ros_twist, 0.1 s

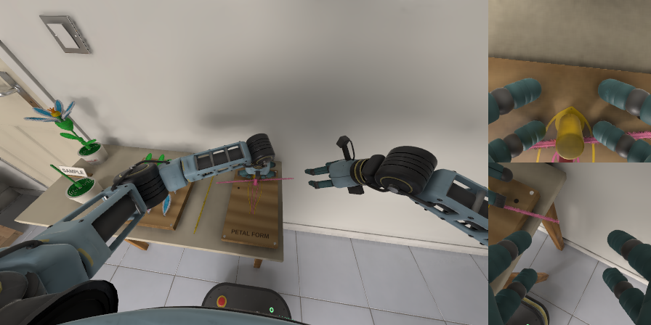R 468 -188 119, 54 29 -79, 46 -89 0, 60, tips 19 -38 131, 19 38 131, -19 38 131, -19 -37 131. L 535 12 3, 35 3 -94, 8 -100 0, 38, tips 19 27 111, 19 -27 111, -19 -26 111, -19 26 111. Base. Head 7 48. Camera 130 8 523, 66 8 -75, 12 -99 0

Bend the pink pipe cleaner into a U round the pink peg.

right_twist: {linear: {x: 0.000, y: 0.000, z: 0.000}, angular: {x: 0.00, y: 0.00, z: 0.00}}
right_gripper: {position: 0.061}
right_thumb: {thumb_x: 0.000, thumb_y: 0.000, thumb_z: 0.000}
right_index: {index_x: 0.000, index_y: 0.000, index_z: 0.000}
right_middle: {middle_x: 0.000, middle_y: 0.000, middle_z: 0.000}
right_ring: {ring_x: 0.000, ring_y: 0.000, ring_z: 0.000}
left_twist: {linear: {x: -0.040, y: -0.003, z: -0.002}, angular: {x: -0.01, y: 0.18, z: -0.16}}
left_gripper: {position: 0.038}
left_thumb: {thumb_x: 0.000, thumb_y: 0.000, thumb_z: 0.000}
left_index: {index_x: 0.000, index_y: 0.000, index_z: 0.000}
left_middle: {middle_x: 0.000, middle_y: 0.000, middle_z: 0.000}
left_ring: {ring_x: 0.000, ring_y: 0.011, ring_z: 0.001}
cmd_vel: {linear: {x: 0.000, y: 0.000}, angular: {z: 0.00}}
head: {pan: 0.00, tilt: 0.00}
